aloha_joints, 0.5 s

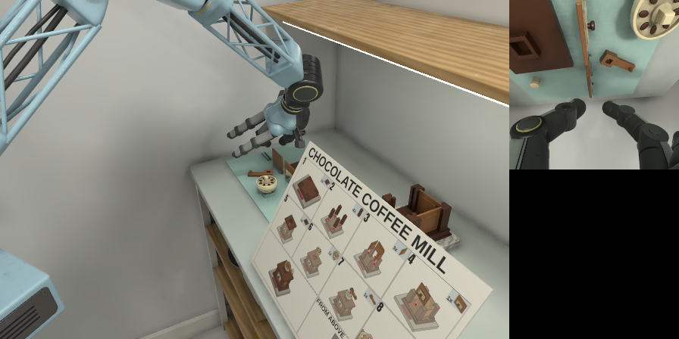R joints 18 47 -4 87 -129 -50 -13, 855 -138 909, 32 48 -82, -75 66 9, 23, tips 0 -24 176, 30 124 157, 0 22 178, -30 125 157. Torso joints 473. Base. Camera -17 -640 1438, 71 47 -52, 51 -85 -8
[0.321, 0.818, -0.069, 1.518, -2.246, -0.880, -0.235, 0.15, 0.000, -0.024, 0.176, 0.030, 0.124, 0.157, 0.000, 0.022, 0.178, -0.030, 0.125, 0.157, 0.473, 0.000, 0.000, 0.000]

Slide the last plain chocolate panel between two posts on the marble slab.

[0.341, 0.825, -0.042, 1.503, -2.294, -0.919, -0.256, 0.15, 0.000, -0.024, 0.176, 0.030, 0.124, 0.157, 0.000, 0.022, 0.178, -0.030, 0.125, 0.157, 0.473, 0.000, 0.000, 0.000]
